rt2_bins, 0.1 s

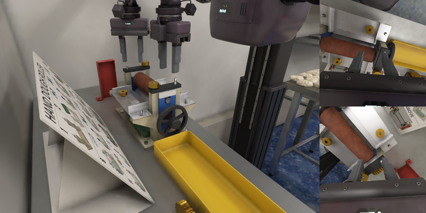R 461 -96 221, 0 0 -100, 82 -57 0, 42. L 404 43 221, -1 0 -100, -19 98 0, 42. Base. Camera 696 526 391, -42 -78 -47, -88 48 -1

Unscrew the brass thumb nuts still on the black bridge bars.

0 121 125 131 128 128 108 158 132 130 130 128 127 89 158 128 128 128
